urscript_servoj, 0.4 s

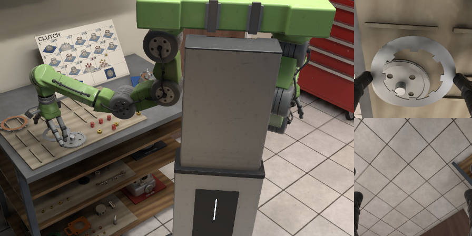R joints 20 -38 64 93 107 163 -3, 349 -296 86, 0 0 -100, 0 100 0, 126, tips 18 -74 147, 18 74 147, -18 74 147, -18 -74 147. L joints 84 -6 56 59 126 140 -91, 128 633 65, 0 0 -100, 68 74 0, 126, tips 18 98 131, 18 -104 128, -18 -58 147, -18 60 147. Torso joints 729. Base. Camera -1082 102 976, 83 3 -55, 6 -100 3
servoj([0.3547, -0.6709, 1.1095, 1.6163, 1.8655, 2.8394, -0.0593]) # right
rq_move(0) # right
set_thumb([0.018, -0.074, 0.147]) # right
set_index([0.018, 0.074, 0.147]) # right
set_middle([-0.018, 0.074, 0.147]) # right
set_ring([-0.018, -0.074, 0.147]) # right
servoj([1.4596, -0.0981, 0.9816, 1.0262, 2.1907, 2.4519, -1.5797]) # left
rq_move(0) # left
set_thumb([0.018, 0.098, 0.131]) # left
set_index([0.018, -0.104, 0.128]) # left
set_middle([-0.018, -0.058, 0.147]) # left
set_ring([-0.018, 0.060, 0.147]) # left
set_torso([0.729])
set_base([0.000, 0.000, 0.0000])

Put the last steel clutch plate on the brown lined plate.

servoj([1.2326, -0.2345, 1.0546, 1.1385, 2.1051, 2.5699, -1.4035]) # left
set_index([0.018, -0.105, 0.126]) # left
set_middle([-0.018, -0.046, 0.148]) # left
set_ring([-0.018, 0.047, 0.148]) # left
set_base([0.000, 0.000, -0.0003])
